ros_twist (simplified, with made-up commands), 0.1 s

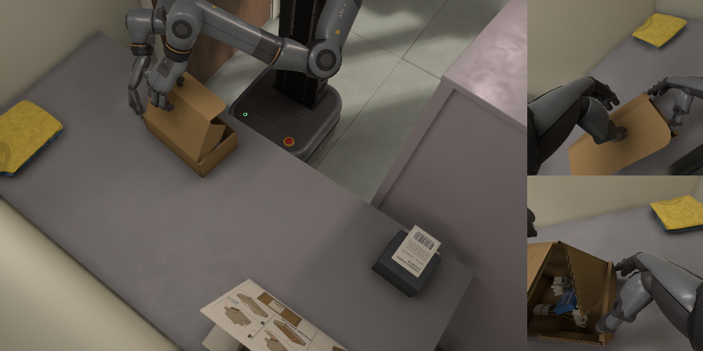R 571 -98 73, 0 69 -73, 91 -30 -28, 96, tips 17 -13 121, 29 107 123, 6 107 125, -18 107 121. L 584 -5 209, -21 -3 -98, -97 11 20, 45, tips 16 -16 123, 26 -77 124, 6 -77 124, -15 -77 121. Base. Camera 1022 601 1146, -37 -26 -89, -59 81 1

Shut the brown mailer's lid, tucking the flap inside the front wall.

right_twist: {linear: {x: 0.000, y: 0.000, z: 0.000}, angular: {x: 0.00, y: 0.00, z: 0.00}}
right_gripper: {position: 0.088}
right_thumb: {thumb_x: 0.000, thumb_y: 0.000, thumb_z: 0.000}
right_index: {index_x: 0.000, index_y: 0.000, index_z: 0.000}
right_middle: {middle_x: 0.000, middle_y: 0.000, middle_z: 0.000}
right_ring: {ring_x: 0.000, ring_y: 0.000, ring_z: 0.000}
left_twist: {linear: {x: -0.062, y: 0.004, z: -0.041}, angular: {x: -0.08, y: -0.67, z: 0.00}}
left_gripper: {position: 0.044}
left_thumb: {thumb_x: 0.000, thumb_y: 0.000, thumb_z: 0.000}
left_index: {index_x: 0.000, index_y: 0.000, index_z: 0.000}
left_middle: {middle_x: 0.000, middle_y: 0.000, middle_z: 0.000}
left_ring: {ring_x: 0.000, ring_y: 0.000, ring_z: 0.000}
cmd_vel: {linear: {x: 0.000, y: 0.000}, angular: {z: 0.00}}
